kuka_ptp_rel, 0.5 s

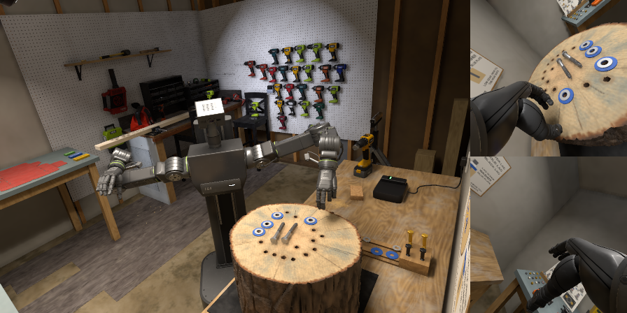R joints 148 103 -102 135 -110 65 -144, 420 -370 1099, 64 0 -77, 77 0 64, 81, tips 13 -10 103, 18 89 104, 3 90 105, -11 90 102, -24 88 86. L joints -33 112 47 94 114 -63 -7, 521 358 1006, 1 0 -100, -89 45 -1, 36, tips 13 -15 104, 20 -64 105, 5 -64 105, -9 -34 55, -18 -33 50. Torso joints 560. Base. Camera 1349 65 1566, -92 2 -38, 7 99 -12

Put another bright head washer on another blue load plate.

R: PTP_REL {A1 -0.04, A2 -0.02, A3 -0.05, A4 -0.05, A5 -0.04, A6 -0.06, A7 0.00}
L: PTP_REL {A1 6.33, A2 -15.79, A3 -2.41, A4 -2.18, A5 -6.26, A6 -8.76, A7 -11.27}
L: GRIP(36.7)
